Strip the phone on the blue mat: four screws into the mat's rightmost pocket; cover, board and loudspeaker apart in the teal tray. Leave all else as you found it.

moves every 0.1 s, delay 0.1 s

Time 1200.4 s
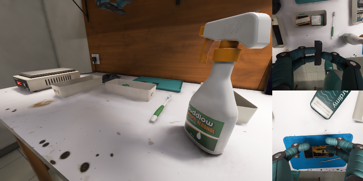C521 R604521279502600499594497465035t500473629i512526630m488526630e627479211 L489477326504599509582502443012t500517629i512488631m488487631e412431325 E534521

L506525527501492500500
L506526528500492499500
L508525528500492499500
L516523525501495500500e517500509
L525521523
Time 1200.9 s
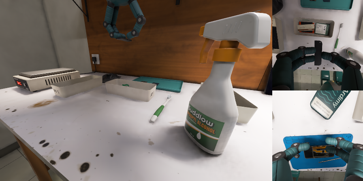C521 R604521279502600499594497465035t500473629i512526630m488526630e627479211 L492491341503600510590502456012t500517629i512488631m488487631e416435329 E534521

L530519522
L530520521
L530520521
L530520521
L529520522
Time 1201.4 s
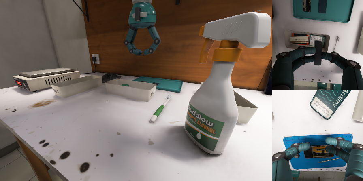C521 R604521279503600499594497465035t500473629i512526630m488526630e627479211 L508502353502599510590502457012t500517629i512488631m488487631e432436336 E534521

L530520522
L530519522e534508506
L530519521
L530519521
L529520521
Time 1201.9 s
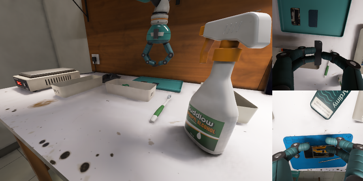C521 R604521279503600499594497465035t500473629i512526630m488526630e627479211 L524513364502600510590502457012t500517629i512488631m488487631e451441340 E534521

L525521521
L521523520
L519524519
L519524519
L519523519501500500500
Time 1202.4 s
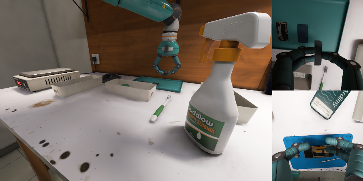C521 R604521279503600499594497465035t500473629i512526630m488526630e627479211 L538525375502600509590502457012t500517629i512488631m488487631e468452341 E534521

L518522518
L511514512
hold
hold
hold
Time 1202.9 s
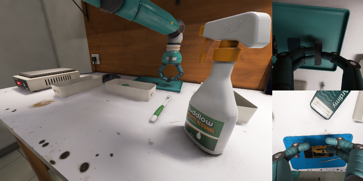C521 R604521279502600499594497465035t500473629i512526630m488526630e627479211 L545534382502600510590502457012t500517629i512488631m488487631e480461338 E534521

L500505500501500500500
L500510500
L500512500
L499511500
L499507500
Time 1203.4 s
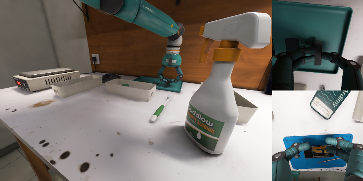C521 R604521279502600499594498465035t500473629i512526630m488526630e627479211 L545537382502599511590502457012t500517629i512488631m488487631e480462338 E534521

L500503500
hold
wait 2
L500501500
L500503500
L500505500
